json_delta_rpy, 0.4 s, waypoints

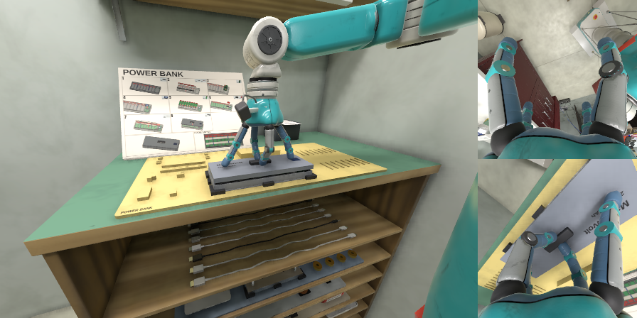R 374 -325 49, -3 1 -100, 91 -41 -4, 8, tips 0 -10 122, 80 0 120, 0 11 122, -76 0 122. L 387 290 431, 0 0 -100, 0 -100 0, 126, tips 0 73 123, 73 0 123, 0 -73 123, -73 0 123. Base. Head -41 21. Camera 148 -61 178, 70 -62 -35, -66 -75 0

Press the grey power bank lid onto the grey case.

{"right": {"position": {"x": -0.1, "y": 1.0, "z": -6.8}, "rotation": {"roll": 0.0, "pitch": -0.1, "yaw": 0.0}, "grip": 0.00, "thumb": {"thumb_x": 0.0, "thumb_y": 15.2, "thumb_z": -9.1}, "index": {"index_x": 4.0, "index_y": 0.0, "index_z": -2.7}, "middle": {"middle_x": 0.0, "middle_y": -21.8, "middle_z": -14.9}, "ring": {"ring_x": 0.3, "ring_y": 0.0, "ring_z": 0.2}}, "left": {"position": {"x": -0.2, "y": 0.0, "z": 0.1}}, "head": {"pan": -0.1, "tilt": 0.0}}
